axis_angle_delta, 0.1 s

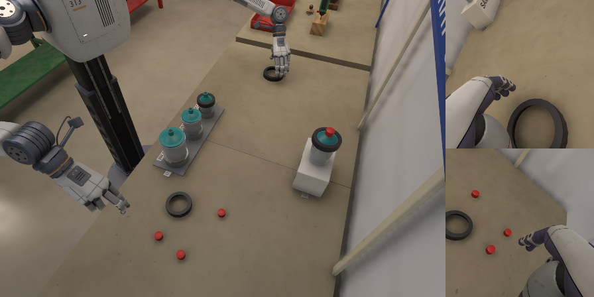R 580 -351 1093, 0 0 -100, 96 29 0, 96, tips 15 -10 124, 24 104 125, 6 105 126, -9 40 66, -21 39 59. L 490 603 946, 0 0 -100, -73 68 0, 96, tips 15 25 115, 21 -116 118, 4 -117 119, -12 -118 115, -27 -110 98. Base. Camera 1038 -412 1731, -41 47 -78, 76 65 -1

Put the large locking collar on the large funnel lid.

right thumb: 0.0 0.0 0.0; index: 0.0 0.1 0.0; middle: 0.0 0.0 0.0; ring: 0.0 0.0 0.0; little: 0.0 0.0 0.0
left position: -0.1 0.0 -1.6; thumb: 0.0 -0.4 0.3; index: 0.0 0.4 0.3; middle: 0.0 0.4 0.3; ring: 0.0 0.5 0.3; little: -0.1 0.0 0.1
base: 0.0 0.0 0.0
